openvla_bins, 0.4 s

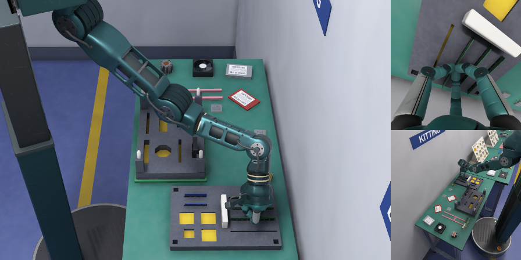R 171 253 1594, -1 66 75, 1 -75 66, 0, tips 0 -10 153, 6 3 151, -6 4 151. Base. Camera 1351, 1 -70 -71

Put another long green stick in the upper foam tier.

128 129 131 128 128 128 0 128 128 128 128 128 128 128 128 128 128 128 128
